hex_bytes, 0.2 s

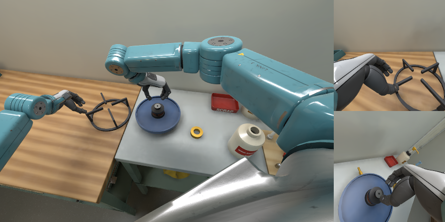R -44 458 432, -1 100 1, 98 1 20, 36, tips 15 21 124, 23 72 126, 6 73 125. L -354 494 408, 37 91 22, 51 0 -86, 37, tips 15 -21 124, 21 -72 125, 4 -73 125. Base. Head -28 52. Camera 607, 0 79 62, 100 0 0

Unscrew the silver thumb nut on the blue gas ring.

7F78207F87EB7F68589F78008008008008008008008008008008008008008008009F5800800800800800800800800800800800800800800
